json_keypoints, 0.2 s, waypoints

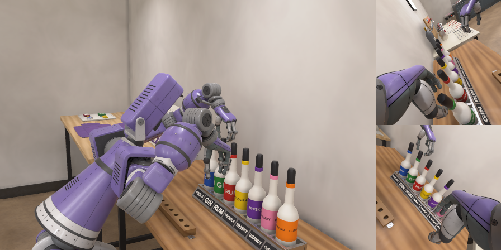R 300 -363 301, -1 0 -100, 96 27 -1, 52, tips 15 14 125, 24 81 125, 7 81 126, -10 41 66. L 534 -51 322, 0 0 -100, -25 97 0, 44, tips 15 -15 124, 24 -74 125, 6 -74 125, -10 -41 60. Base. Camera -275 -1292 703, 44 87 -22, 89 -45 2
{"right": {"points": [300.6, -363.1, 420.7, 265.1, -373.1, 301.0, 334.3, -353.6, 300.4], "thumb": [15.0, 13.8, 124.6], "index": [23.9, 80.6, 125.3], "middle": [6.5, 80.7, 125.7], "ring": [-9.9, 40.6, 65.5]}, "left": {"points": [534.3, -50.7, 441.8, 526.1, -19.4, 321.8, 542.3, -81.8, 321.7], "thumb": [15.4, -14.6, 123.9], "index": [24.3, -73.9, 125.1], "middle": [5.9, -74.2, 125.0], "ring": [-9.8, -41.4, 60.1]}, "base": [0.0, 0.0, 0.000]}

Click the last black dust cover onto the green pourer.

{"right": {"points": [300.8, -362.9, 420.6, 265.2, -372.9, 300.9, 334.5, -353.4, 300.3], "thumb": [15.1, 13.6, 124.5], "index": [23.9, 81.0, 126.0], "ring": [-9.9, 40.6, 65.2]}, "left": {"points": [530.3, -45.7, 456.8, 519.2, -6.4, 336.8, 541.1, -84.8, 336.7], "thumb": [15.4, -8.6, 123.9], "index": [24.3, -84.2, 125.0], "middle": [5.9, -84.6, 124.9], "ring": [-9.8, -40.4, 65.1]}, "base": [0.1, 0.0, 0.000]}
